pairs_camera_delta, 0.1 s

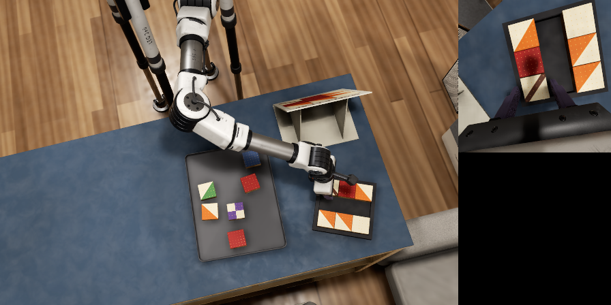R 310 102 1430, 34 36 87, -18 93 -32, 61. Base. Camera 1433, -7 -34 -94

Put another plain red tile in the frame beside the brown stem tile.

position x=-9 y=-2 z=-20 rotation rx=-0.1 ry=+1.2 rz=+2.0
